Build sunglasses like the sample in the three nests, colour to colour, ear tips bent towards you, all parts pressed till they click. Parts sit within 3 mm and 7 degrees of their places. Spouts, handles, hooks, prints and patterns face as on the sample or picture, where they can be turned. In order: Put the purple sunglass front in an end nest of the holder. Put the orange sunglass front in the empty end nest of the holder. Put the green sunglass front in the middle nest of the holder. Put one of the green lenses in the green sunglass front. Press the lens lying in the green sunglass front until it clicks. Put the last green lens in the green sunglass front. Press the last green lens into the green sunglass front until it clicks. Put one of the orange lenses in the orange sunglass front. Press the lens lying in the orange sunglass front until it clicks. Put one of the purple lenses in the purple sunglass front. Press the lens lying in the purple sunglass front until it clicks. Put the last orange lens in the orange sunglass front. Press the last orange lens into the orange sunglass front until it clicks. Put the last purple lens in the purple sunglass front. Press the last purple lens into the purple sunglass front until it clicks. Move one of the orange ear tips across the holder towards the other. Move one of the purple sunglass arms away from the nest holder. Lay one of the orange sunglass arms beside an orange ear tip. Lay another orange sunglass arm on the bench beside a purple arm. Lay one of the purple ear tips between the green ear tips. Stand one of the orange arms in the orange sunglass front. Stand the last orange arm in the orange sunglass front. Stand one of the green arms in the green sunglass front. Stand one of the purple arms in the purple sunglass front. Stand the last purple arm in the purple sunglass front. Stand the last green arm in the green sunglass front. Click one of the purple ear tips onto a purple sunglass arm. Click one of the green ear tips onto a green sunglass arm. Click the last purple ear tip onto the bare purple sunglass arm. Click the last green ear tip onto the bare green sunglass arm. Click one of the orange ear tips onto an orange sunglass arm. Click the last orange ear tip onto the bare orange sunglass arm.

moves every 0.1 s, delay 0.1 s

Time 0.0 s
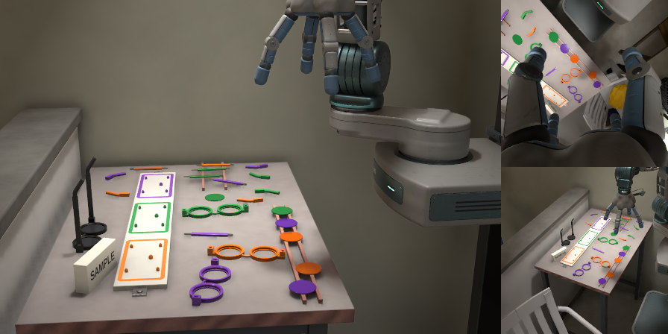C518 R531548514500600500512500401160t500407658i593500658m500593658r407500658e554492580

hold
B505500500
B516500500
B526500500
B526500500
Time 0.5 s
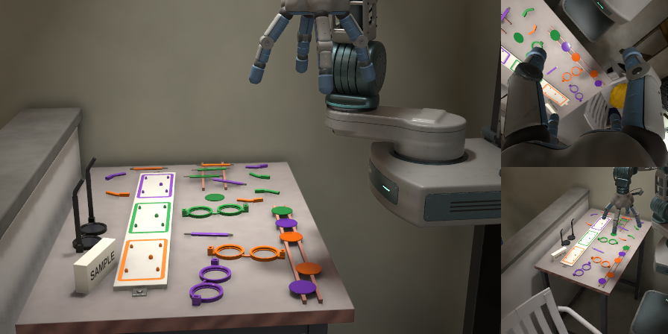C518 R525548514500600500512500401160t500407658i593500658m500593658r407500658e548492579

B516500500
hold
hold
hold
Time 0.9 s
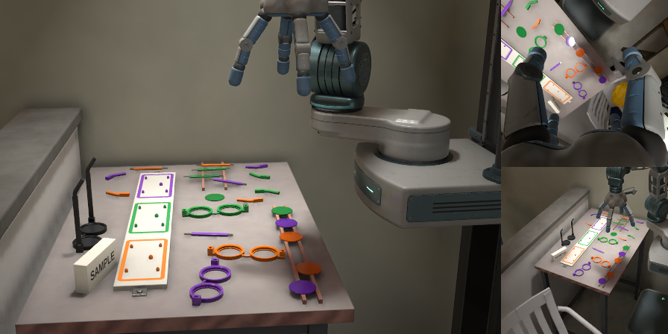C518 R521548513500600500512500401160t500407658i593500658m500593658r407500658e544492579

hold
hold
hold
Rt500502499i503500498m500503498r497500498
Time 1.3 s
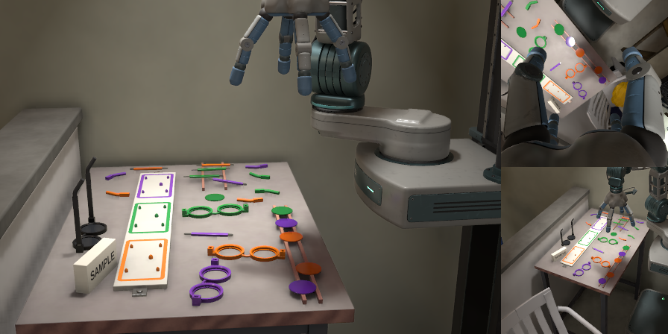C518 R520548513500600500512500401160t500407658i593500658m500593658r407500658e544492578

Ri490500503r512500504
Rt500503499m500502498
Rt500506500i488500504m500499499r513500504
Ri491500502m500498500r513500503
Rt500504501i493500502m500496501r513500503
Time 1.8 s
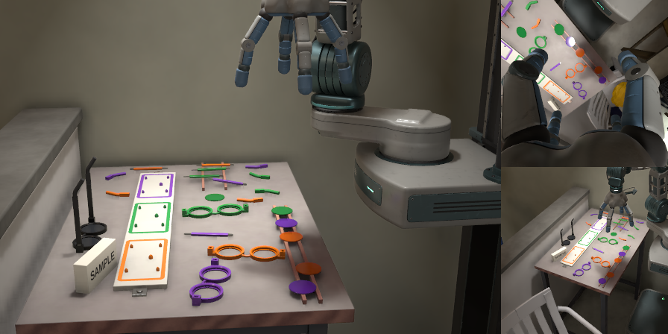C518 R520548513500600500512500401160t500412657i583500661m500595656r418500661e544492578

Ri494500501m500495502r513500503
Ri495500500m500495501r514500502
Ri496500500m500496501r514500502
Ri496500500m500497500r514500501
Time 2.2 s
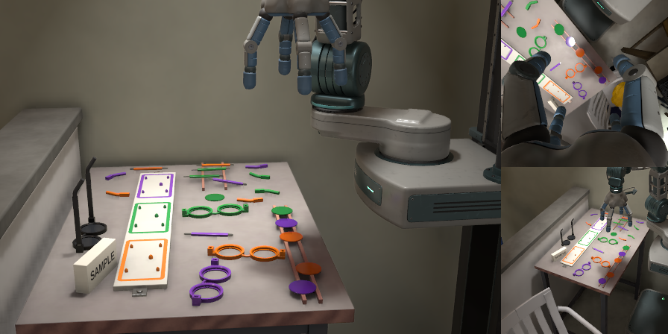C518 R520548513500600500512500401156t500415658i576500662m500590657r433500664e544492578

Ri495500500m500496500r514500500
Ri495500500r514500500
Ri495500500r513500499
R497503498i495500500r513500499
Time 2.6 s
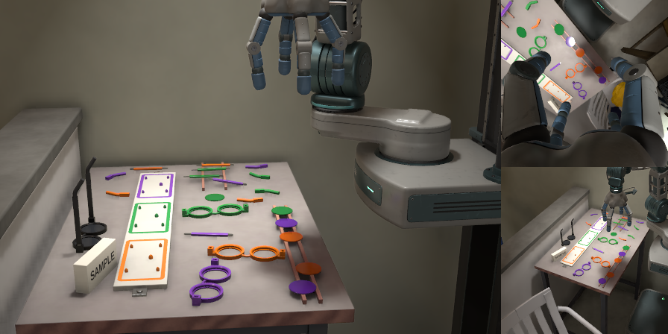C518 R520548513500600500512500401151t500415658i571500662m500585657r450500665e544492579

R494511494500501500500i495500500r513500498
R489521489500503500500i495500500r513500498e494521484
R484532485500505500500i496500499r513500497e492534477
R479541480499505500500i496500499r513500497e488542474
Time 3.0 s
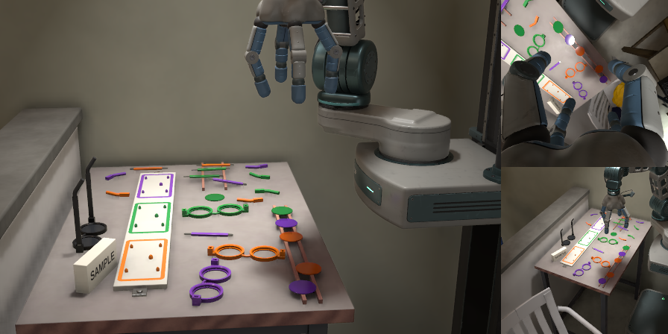C518 R517554510500600500510500400151t500415658i566500661m500585657r464500663e542499572

R476546477499506500500i496500499r513500496
R474548477499506500500i496500499r513500496
R474548476500506500500i496500499r512500495
R473548476500506501500i496500499r512500495
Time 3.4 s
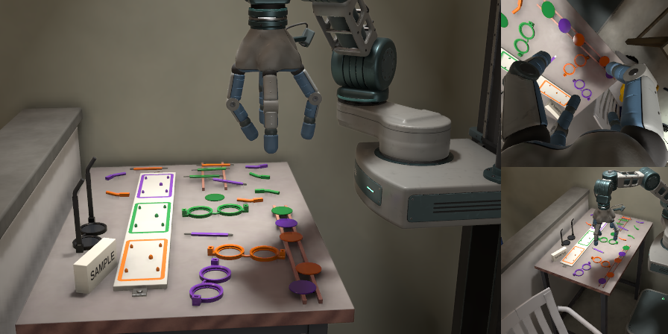C518 R507573501501600500501500400151t500415658i561500660m500585657r479500659e534518561

R473547476499507501500i496500499r512500494
R474547476499507501500i496500499r512500494
R474548475499506501500i496500499r511500494
R474547476499506501500i496500499r511500493
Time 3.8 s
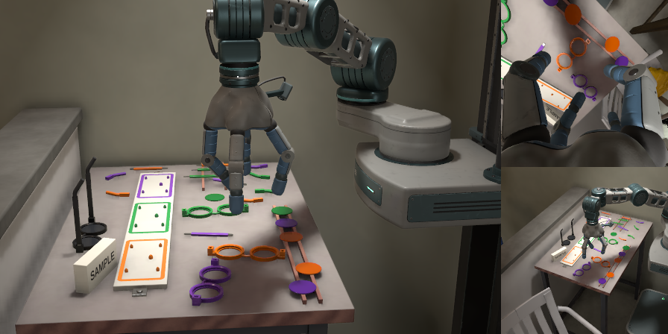C518 R497593491501600501492501400151t500415658i556500659m500585657r493500652e525539551

R476543478499506501500i496500499r511500493
R480534482499505501500i497500499r510500493
R486524486r508500494
R491514491499502501500
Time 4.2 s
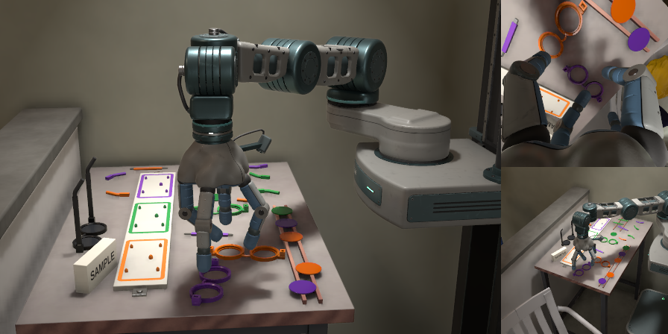C518 R488609483500600500485501401151t500415658i552500658m500585657r505500645e518554544

R495507495
R498503498
R499500499500500500500
R500500500
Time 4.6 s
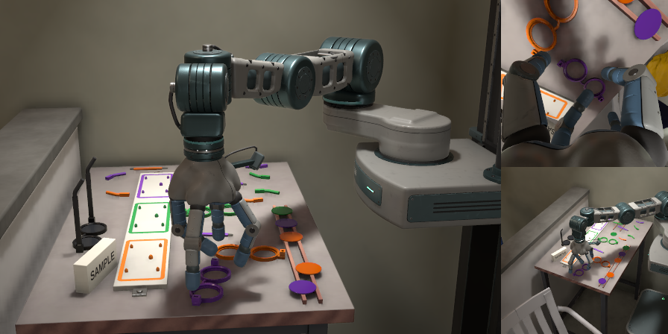C518 R486612481500600500483500401151t500415658i552500658m500585657r508500642e517556543

hold
R500500500
hold
hold
R500508501
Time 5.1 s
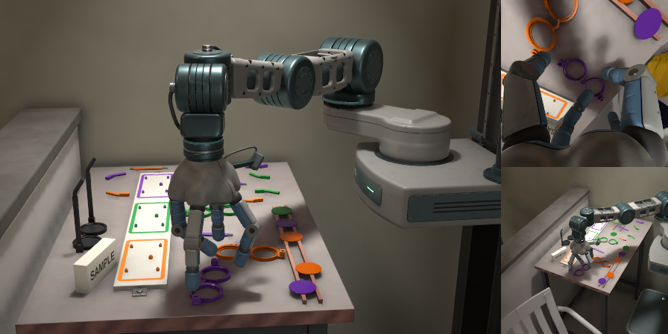C518 R486612481500600500483500401151t500415658i552500658m500585657r508500642e517556543

R499517502
R499520502
R499517501
R499513501e515510501
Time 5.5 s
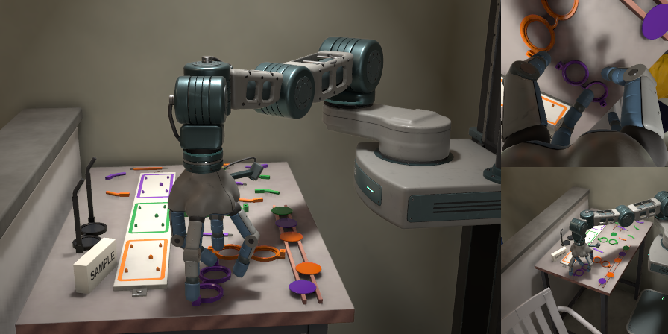C518 R486619482500600500483500401151t500415658i552500658m500585657r508500642e517563543

R499508501
hold
hold
R500500500
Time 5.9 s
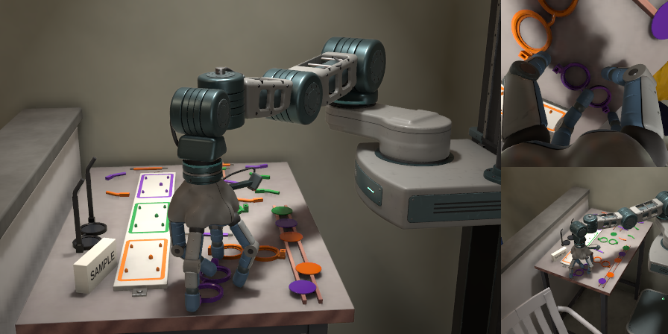C518 R485621482500600500483500401151t500415658i552500658m500585657r508500642e521564544

Rt500504500m500496501
Rt500508500m500495501
Rt500508500
Rt500507500m500496500
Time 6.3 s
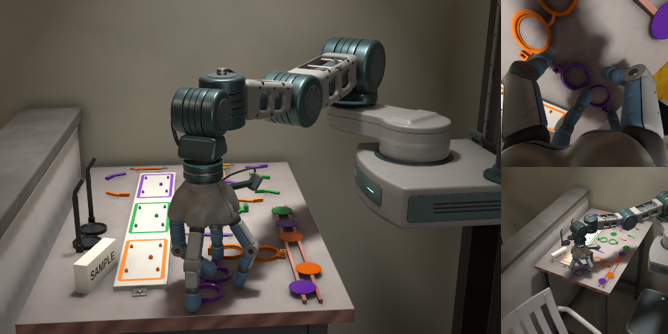C518 R485621482500600500483500401142t500420658i552500658m500582658r508500642e521565544

Rm500497500
Rm500497500
Rm500497500
Rm500497500
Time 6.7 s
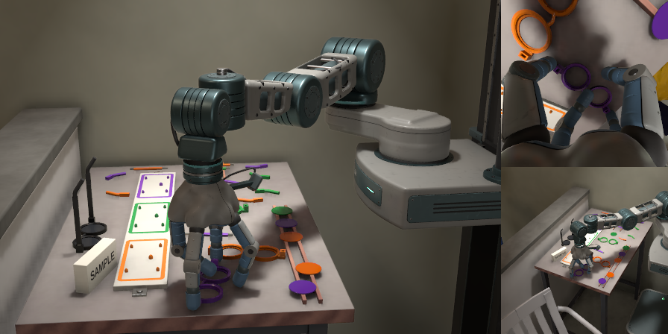C518 R485621482500600500483500401132t500425658i552500658m500577658r508500642e521565544

Rm500497500
Rm500497499
Rt500501499m500498499
hold
Rm500496499
Rm500495500
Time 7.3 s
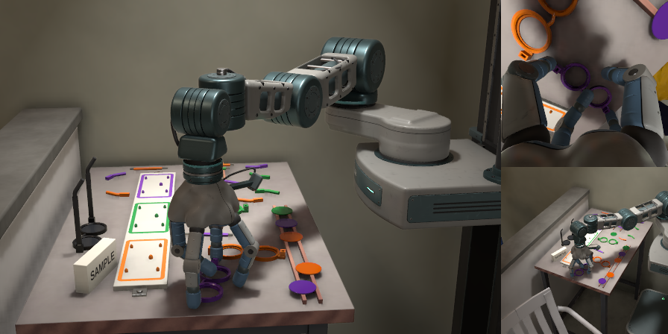C518 R485621482500600500483500401132t500425657i552500658m500576657r508500642e521565544

R499497501t500502501m500493501
R498489504500499500500
R496483513
R491485529500498500500
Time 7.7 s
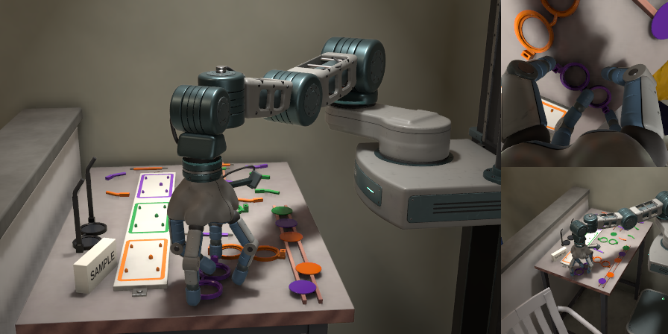C518 R485619483500600500484500401131t500424657i552500658m500574657r508500642e521561545

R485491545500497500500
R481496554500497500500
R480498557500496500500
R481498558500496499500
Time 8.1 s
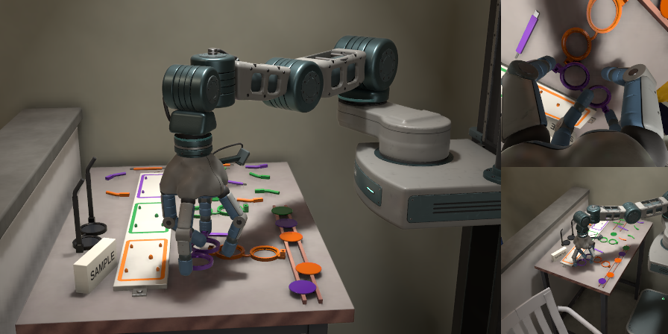C518 R479615502499600500488500401131t500424657i552500658m500574657r508500642e522560560

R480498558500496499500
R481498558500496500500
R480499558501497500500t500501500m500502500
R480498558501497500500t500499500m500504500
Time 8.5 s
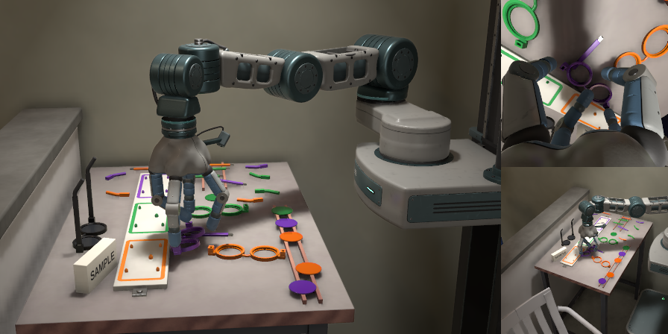C518 R470614526499600499494499400124t500427658i552500658m500570658r508500642e523559574

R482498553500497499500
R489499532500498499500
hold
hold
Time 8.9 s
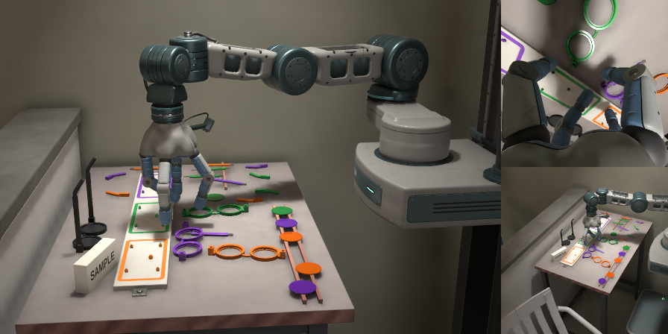C518 R465614544500600499498499400129t500426658i552500658m500574658r508500642e522557582

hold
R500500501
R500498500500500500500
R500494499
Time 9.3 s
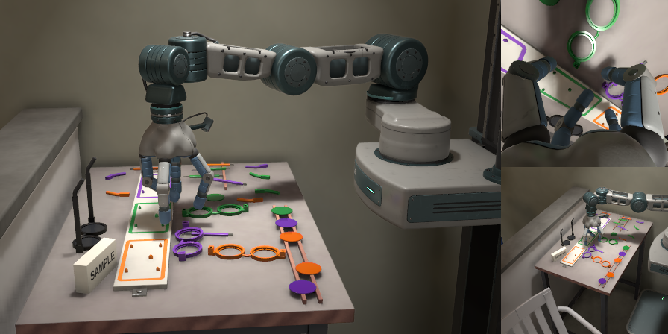C518 R465614543500600500497500400129t500425658i552500658m500574658r508500642e521557582

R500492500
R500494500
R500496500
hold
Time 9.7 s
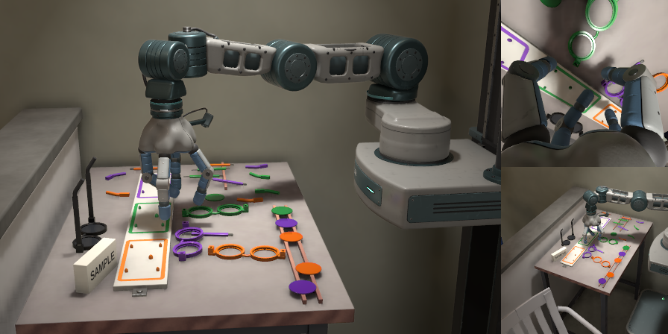C518 R465611543500600500498500400129t500425658i552500658m500574658r508500642e521554582

hold
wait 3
Rt500492500m500505500
hold
Rt500493500m500505500
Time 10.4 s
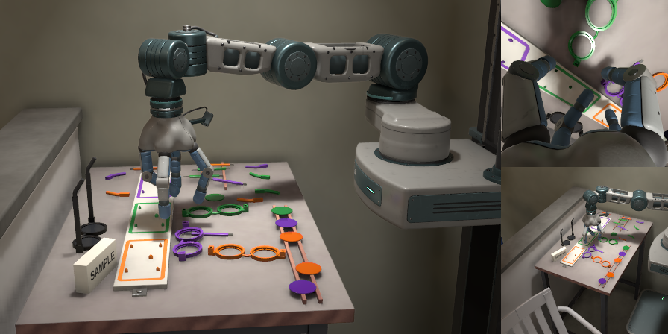C518 R465611543500600500498500400138t500420658i552500658m500577658r508500642e521554582

Rm500505500
Rm500505500
hold
hold
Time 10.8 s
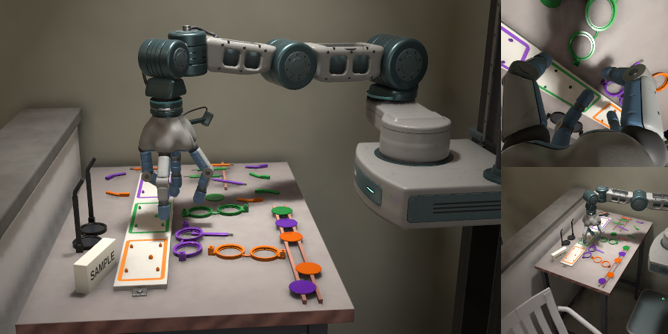C518 R465611543500600500498500400147t500417658i552500658m500583658r508500642e521554582

hold
hold
R504500488500499499500
R509499474501498498500
R513499459501497498500
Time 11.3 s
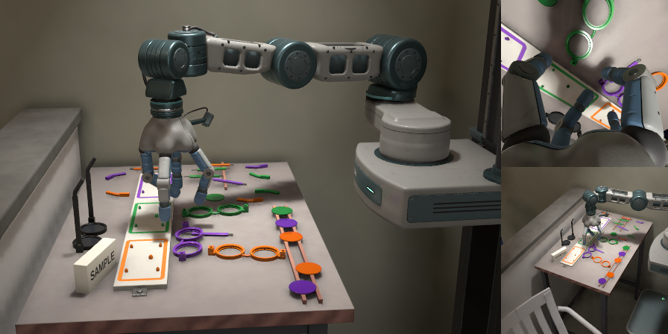C518 R466611538502600500499500400147t500417658i552500658m500583658r508500642e521553579

R515499454501496497500
R514499459501496497500
R510499470501497498500
R506500483
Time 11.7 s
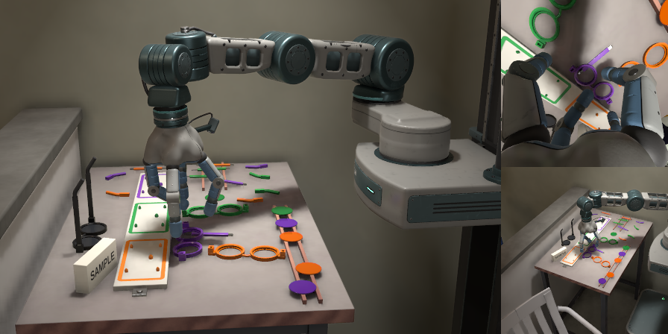C518 R472611522505600502504502400147t500417658i552500658m500584658r508500642e519549569

R503500491
hold
hold
R500500500
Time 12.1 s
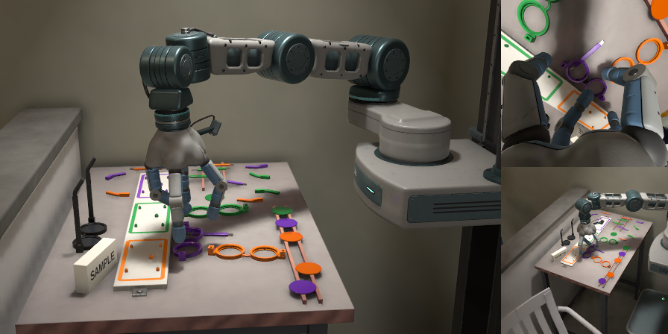C518 R473611520506600502504502400147t500417658i552500658m500584658r508500642e519549568

hold
hold
R500509499
R500519499
R500525499
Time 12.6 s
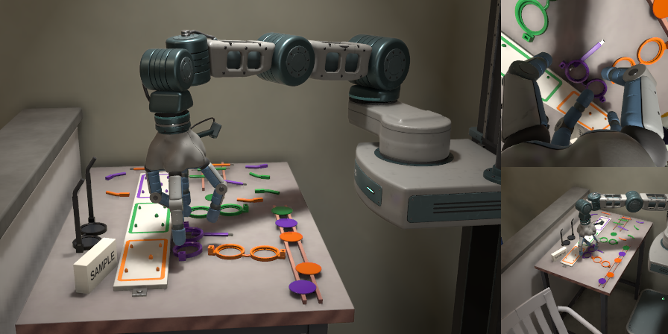C518 R473615519506600502504502400147t500417658i552500658m500584658r508500642e518552567

R500523500500499500500
R500515500
hold
hold
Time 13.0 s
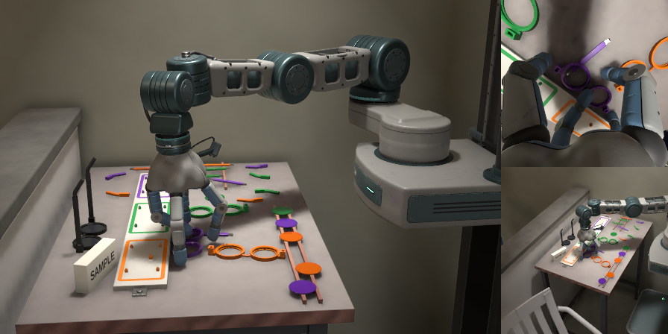C518 R472621519506600502505502400147t500417658i552500658m500584658r508500642e518559567

hold
Rt500508500m500496500
hold
Rt500507500m500496500
Rm500496500
